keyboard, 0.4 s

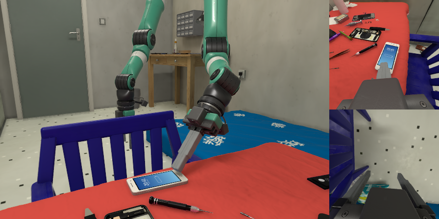R -152 346 918, 0 100 0, -50 0 86, 80. L 29 239 489, -51 69 -51, -71 0 70, 0. Base. Camera 759, 0 22 97, 100 0 0

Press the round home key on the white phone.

L> d1 f1
